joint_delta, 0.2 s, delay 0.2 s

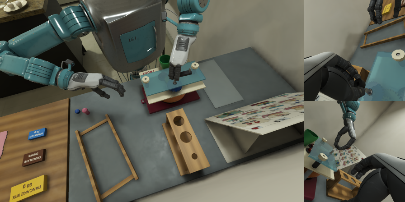R joints 142 98 -125 132 114 -35 -25, 426 -253 201, 32 38 -87, 56 66 50, 63, tips 15 7 124, 24 86 126, 6 86 125. L joints 138 20 -115 105 100 -41 38, 484 -22 211, 0 0 -100, -68 73 -1, 11, tips 16 -33 124, 23 -62 124, 6 -56 125. Torso joints 261. Base. Camera 741 -244 603, -46 20 -87, 52 85 -8

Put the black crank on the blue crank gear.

R500500500500500501499501t500500500i500500500m500500500 L497500492508480512521489t498491497i500501499m500509496 B500500500
